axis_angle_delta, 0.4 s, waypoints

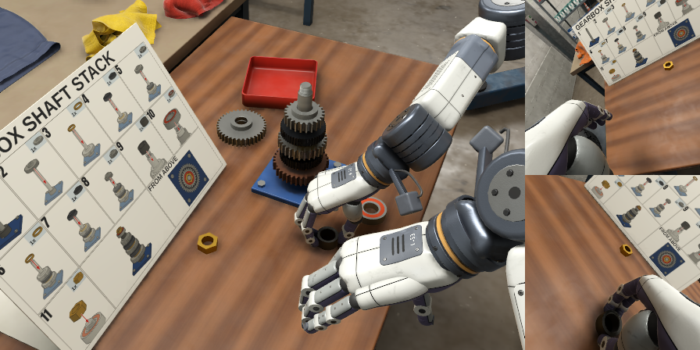R 589 -125 751, 0 0 -100, 99 11 0, 26, tips 15 27 124, 24 68 125, 6 67 125, -10 43 56, -22 42 51. L 543 121 929, 0 0 -100, -100 0 0, 96, tips 15 12 123, 21 -106 124, 4 -106 125, -13 -107 122, -28 -104 102. Base. Camera 600 469 1435, 11 -72 -69, -99 -16 0

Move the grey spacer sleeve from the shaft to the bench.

right position: 0.0 0.0 -0.1; gripper: 4.3; thumb: 0.0 -1.1 0.0; index: 0.0 1.0 0.0; middle: 0.0 1.1 0.0; ring: 0.0 -0.2 0.2; little: 0.0 -0.1 0.2
left position: 0.0 0.0 0.0
